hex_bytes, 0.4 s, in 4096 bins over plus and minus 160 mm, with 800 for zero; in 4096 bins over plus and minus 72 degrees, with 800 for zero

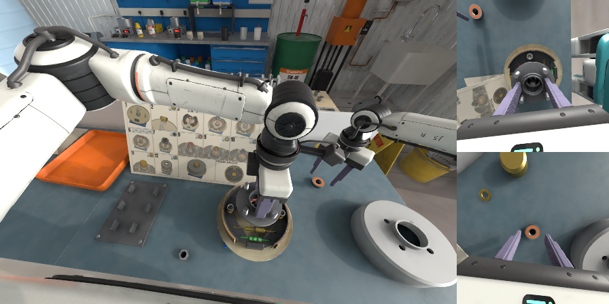R 357 482 324, 0 100 0, 69 0 -72, 64. L 81 369 178, 0 100 0, -11 0 -99, 64. Base. Head 6 47. Camera 537, 0 73 68, 100 0 0

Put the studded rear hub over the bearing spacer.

8008008008008008007F47F480A848800800800949800800800800800
